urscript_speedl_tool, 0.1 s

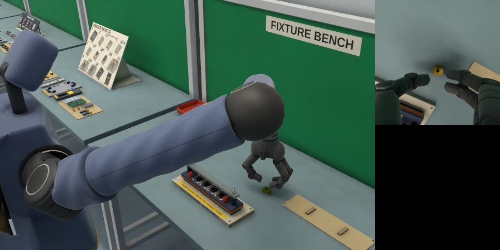R 219 879 1154, 0 100 1, 88 0 -48, 30, tips 0 -27 159, 15 26 160, -15 26 160. Base. Camera 927, -3 49 87, 100 5 0

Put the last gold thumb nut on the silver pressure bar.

speedl(in_tool([0.012, -0.002, 0.027, 0.00, 0.00, 0.00]), a=5)
rq_move(204)
set_thumb([0.000, 0.000, 0.000])
set_index([0.000, 0.000, 0.000])
set_middle([0.000, 0.000, 0.000])
set_base([0.000, 0.000, 0.00])
